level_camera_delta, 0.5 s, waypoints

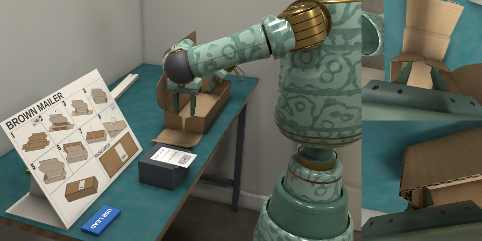R 130 660 1697, -49 85 18, -35 0 -94, 9. L 17 605 1338, 1 100 -1, -93 2 36, 48. Base. Camera 688, 0 43 90, 100 -1 0

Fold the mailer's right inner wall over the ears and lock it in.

R502521500499500499498 L501507499500500500501 B500500500
